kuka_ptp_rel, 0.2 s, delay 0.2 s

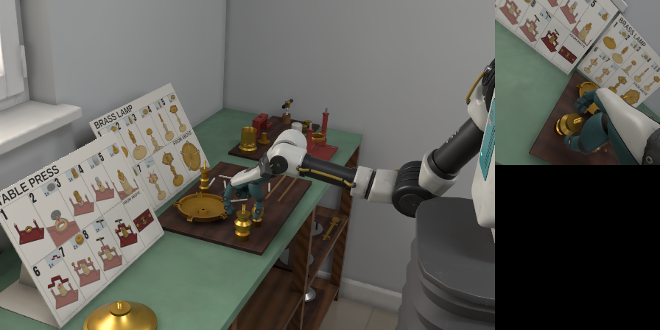R joints 18 21 79 16 -61 6, 538 -396 91, -1 0 -100, 99 -16 -1, 54, tips 15 12 124, 24 81 125, 6 82 125, -10 40 66, -21 39 59. Torso joints 443. Base. Camera 245 914 834, 20 -89 -41, -97 -24 5

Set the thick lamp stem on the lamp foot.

PTP_REL {A1 0.08, A2 -0.35, A3 -1.37, A4 -0.15, A5 1.26, A6 -0.34}
GRIP(54.4)
